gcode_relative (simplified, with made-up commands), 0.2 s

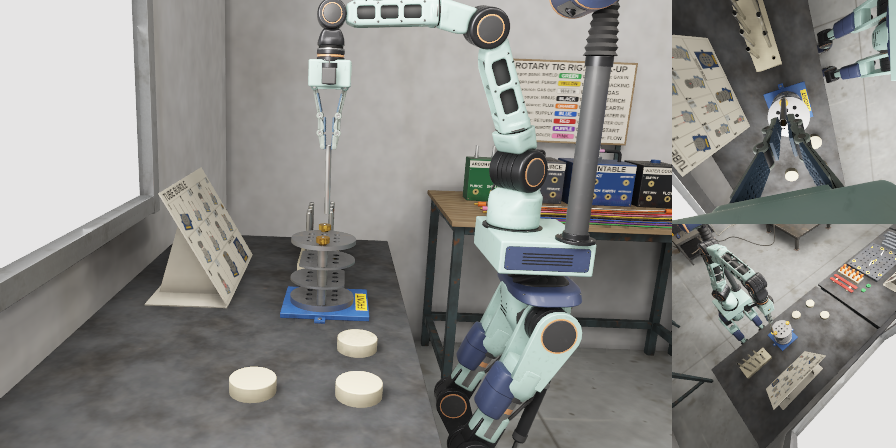R 508 91 1234, -1 0 -100, -100 5 1, 13. Base. Camera 476 1469 1360, 1 -97 -23, -100 -1 4

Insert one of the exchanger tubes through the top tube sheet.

G91 G1 X1.8 Y27.9 Z-2.9 A-0.3 B-0.1 C2.1 S0.0
